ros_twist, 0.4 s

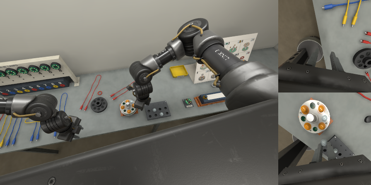R 383 -106 890, 0 0 -100, 79 -61 0, 16. L 329 270 872, 0 0 -100, 89 -45 0, 38. Base. Head -15 60. Camera 115 -17 1543, 48 -13 -87, -26 -97 0

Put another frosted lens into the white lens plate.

right_twist: {linear: {x: 0.014, y: 0.096, z: -0.014}, angular: {x: 0.01, y: 0.01, z: -0.40}}
right_gripper: {position: 0.012}
left_twist: {linear: {x: 0.000, y: 0.000, z: 0.000}, angular: {x: 0.00, y: 0.00, z: 0.00}}
left_gripper: {position: 0.038}
cmd_vel: {linear: {x: 0.000, y: 0.000}, angular: {z: 0.000}}
head: {pan: 0.00, tilt: 0.00}
